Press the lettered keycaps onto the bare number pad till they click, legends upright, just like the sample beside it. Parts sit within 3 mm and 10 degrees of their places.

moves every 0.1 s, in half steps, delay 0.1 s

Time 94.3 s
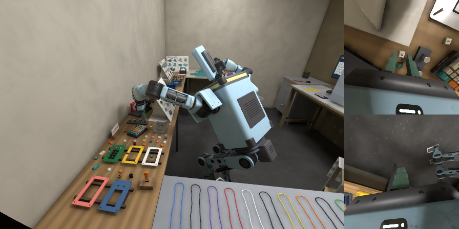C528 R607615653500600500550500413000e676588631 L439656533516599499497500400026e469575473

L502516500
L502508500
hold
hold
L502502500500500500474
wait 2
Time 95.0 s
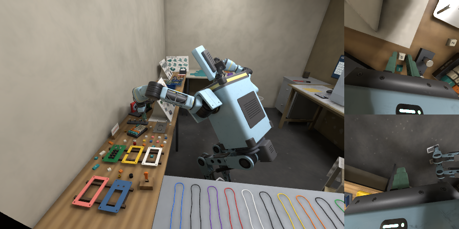C528 R607615653500600500550500413000e676588631 L439659533515599500498500400025e469576473

hold
L498496500
L496482500
L492462494500500498500
L485444485500500494500
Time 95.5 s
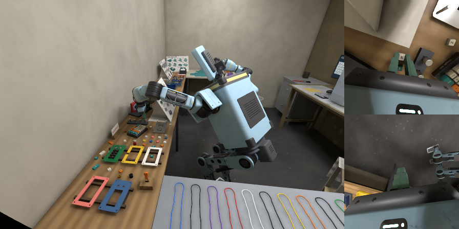C528 R607615653500600500550500413000e676588631 L439658533516599500498500400017e469576473

L484434463499504490500
L492432434499508484500
L519444417499508482500
L555466417499506486500
L586488427498506492500
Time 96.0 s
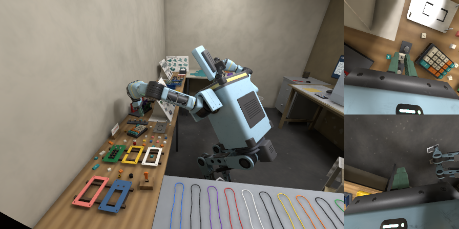C528 R607615653500600500550500413000e676588631 L438641519526597499493501400017e471573461

L603502442498506498500
L610512458500506504500
L614520469500504506500
L615526477500502508500
L613530487501502512500
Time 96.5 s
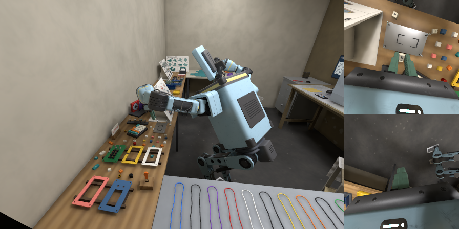C528 R607615653500600500550500413000e676588631 L465642505525597498488501401017e478579435

L600532494501502512500
L572534500500502508500
L542534504500500506500
L518530501500500502500
L504520500
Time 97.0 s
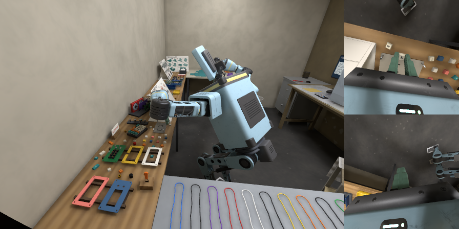C528 R607615653500600500550500413000e676588631 L487651503515599497487499401017e479585428

L500510500
L500504502
hold
hold
hold
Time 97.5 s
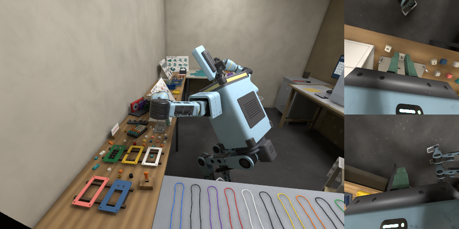C528 R607615653500600500550500413000e676588631 L488654503516599498487500401017e479585429

L500512498
L500524500
L500524500
L500516500
L500510500
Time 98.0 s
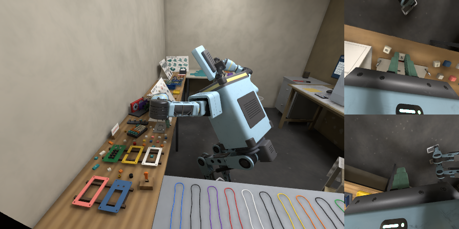C528 R607615653500600500550500413000e676588631 L488658503516599498487500401017e478586430

hold
hold
L500500500
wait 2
L500500500500500500510
L500500500500500500509
hold
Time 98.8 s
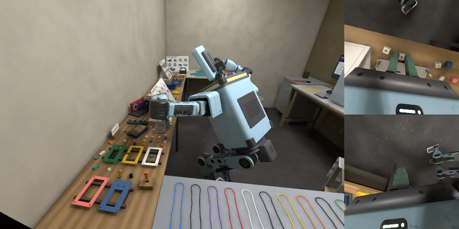C528 R607615653500600500550500413000e676588631 L488659503515599498487500401026e478586430

hold
L500492500
L500480500
L492468496502502500500
L477460491502508502500
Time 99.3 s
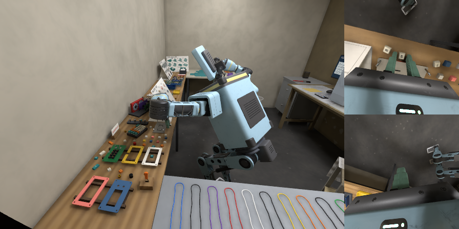C528 R607615653500600500550500413000e676588631 L488657503515599498487500401026e478586429

L451454489500518504500
L417448489500532504500
L394454496500542502500
L384466509500550500500
L385480523498556500500
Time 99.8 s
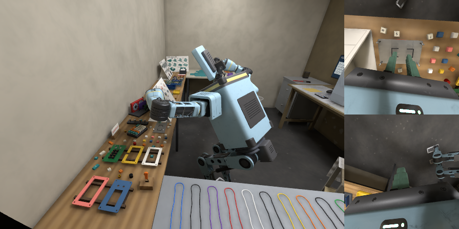C528 R607615653500600500550500413000e676588631 L471644501513599496464501407026e480584428

L388490539498560500500
L395500552498562500500
L405508562498566500500
L418516573498570500500
L433524584500570500500
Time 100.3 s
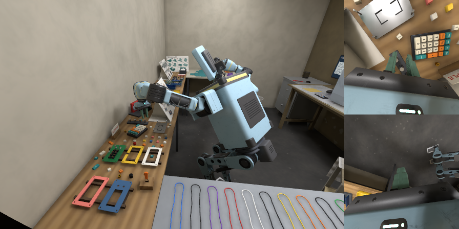C528 R607615653500600500550500413000e676588631 L441642512509599488419500441026e473572453

L451530583500566502500
L470534570500554502500
L487532551502538502500
L496526530502524502500
L499520514500512502500
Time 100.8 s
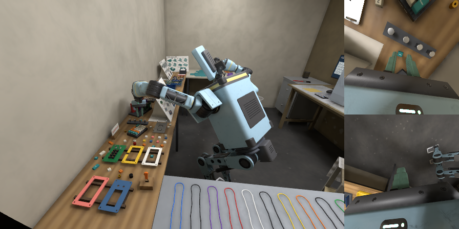C528 R607615653500600500550500413000e676588631 L430649531502599484400501491026e469576477

L500512506500504500500
L502506502
hold
hold
hold
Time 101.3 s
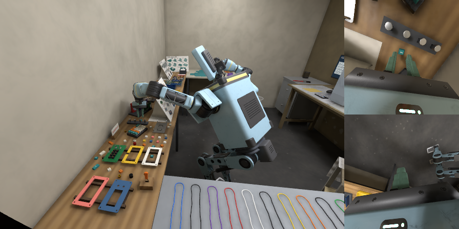C528 R607615653500600500550500413000e676588631 L430652533501599485400500496026e469577479

L502518498
L504534496500502500500
L502536494
L500528496
L500518498
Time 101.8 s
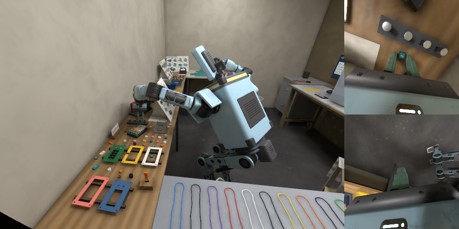C528 R607615653500600500550500413000e676588631 L430658532501599485400500497026e468579479

L500508498
hold
hold
L500502500500500500474
hold
hold
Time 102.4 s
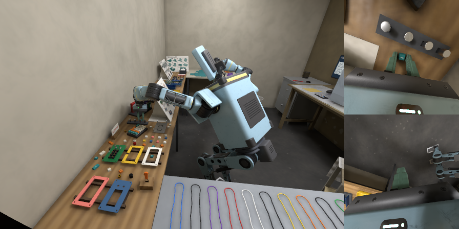C528 R607615653500600500550500413000e676588631 L430659532500599485400500497018e468580479

hold
L500502500
L500490500
L498474500500498500500
L492454492502488500500
L489440477504476502500
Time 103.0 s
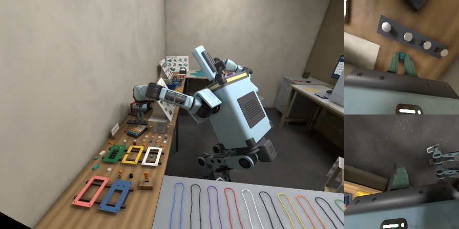C528 R607615653500600500550500413000e676588631 L430657532501599485400500497017e468579478

L499438454506458502500
L519442439506442502500
L544456433506436502500
L564472436504436502500
L581486441502440500500
